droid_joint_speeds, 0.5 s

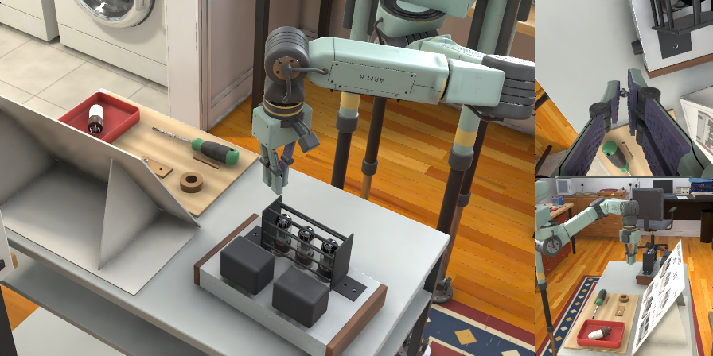R joints -50 110 74 110 66 97 -126, 649 -73 120, 0 0 -100, 88 -47 0, 8. Torso joints 608. Base. Camera 1631 356 1037, -69 -32 -65, -45 89 4

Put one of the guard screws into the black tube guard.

[-0.45, -0.06, -0.03, -0.15, 0.06, 0.10, 0.32, 0.95, 0.000, 0.000, 0.000, 0.000]
